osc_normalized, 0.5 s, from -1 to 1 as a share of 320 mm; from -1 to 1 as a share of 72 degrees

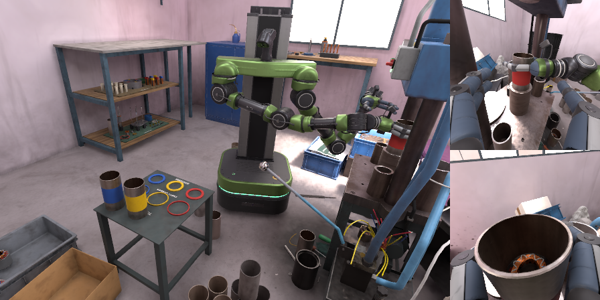R 458 630 731, 41 91 -8, 91 -41 -3, 70, tips 0 -44 145, 12 44 146, -12 43 147. L 266 569 764, 99 10 -7, 10 -99 0, 109, tips 0 64 145, 12 -63 147, -12 -62 147. Base. Camera 1541 -83 1119, -89 -7 -45, -10 99 4

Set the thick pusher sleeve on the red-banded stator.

[-0.026, -0.060, 0.006, 0.000, 0.000, 0.000, -0.36, 0.000, -0.013, 0.000, 0.000, 0.012, 0.000, 0.000, 0.013, 0.000, 0.000, 0.000, 0.000, 0.000, 0.000, 0.000, -0.73, 0.000, 0.000, 0.000, 0.000, 0.000, 0.000, 0.000, 0.000, 0.000, 0.000, 0.000, 0.000]
